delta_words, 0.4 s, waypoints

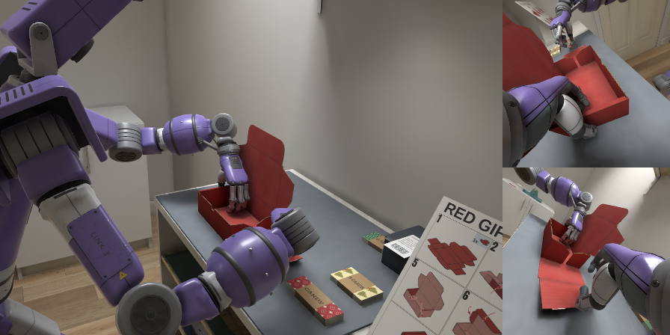R 75 538 877, 1 91 42, 0 -42 91, 19, tips 18 24 106, 17 72 107, 6 44 74, -10 40 67. L -59 566 1131, -18 98 -3, -54 -7 84, 42, tips 15 -17 124, 21 -76 126, 4 -74 125, -13 -76 122. Base. Camera 1411, 1 37 93, 100 -2 0

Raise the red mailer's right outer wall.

R left 1 down 25 near 29 tipnear 3 open 2t498498500i500500500m500500500r500500500 L left 2 down 6 tipleft 1 open 2t501496500i500500500m499489503r499500500
